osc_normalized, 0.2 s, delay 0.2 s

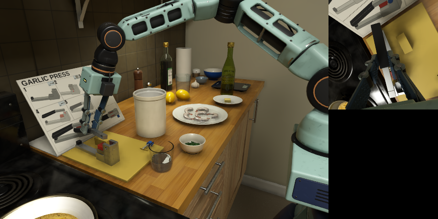R 650 197 105, 30 14 -94, -26 -94 -22, 23. Base. Camera 132 638 401, 46 -81 -36, -87 -49 -2

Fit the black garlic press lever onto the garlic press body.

[-0.018, 0.011, -0.014, 0.009, 0.000, 0.039, 0.79, 0.000, 0.000, 0.000]
